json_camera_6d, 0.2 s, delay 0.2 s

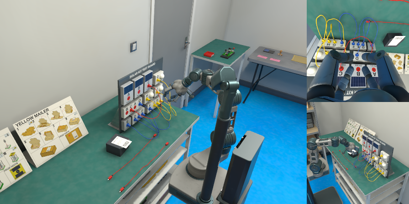R 105 -40 1740, -60 48 64, -79 -20 -58, 40, tips 0 -29 158, 29 0 158, 0 31 158, -30 0 158. Base. Camera 1214, 4 -84 -53
{"arm": {"position": [0.105, -0.040, 1.740], "rotation": [0.152, 0.854, -0.498, -0.789, -0.199, -0.582], "gripper": 0.040, "thumb": [0.000, -0.029, 0.158], "index": [0.029, 0.000, 0.158], "middle": [0.000, 0.031, 0.158], "ring": [-0.030, 0.000, 0.158]}, "base": [0.000, 0.000, 0.000]}

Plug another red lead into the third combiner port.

{"arm": {"position": [0.055, 0.015, 1.686], "rotation": [0.399, 0.787, -0.470, -0.709, -0.060, -0.703], "gripper": 0.040, "thumb": [0.000, -0.029, 0.157], "index": [0.029, 0.000, 0.158], "middle": [0.000, 0.030, 0.158], "ring": [-0.030, 0.000, 0.158]}, "base": [0.000, 0.000, 0.000]}
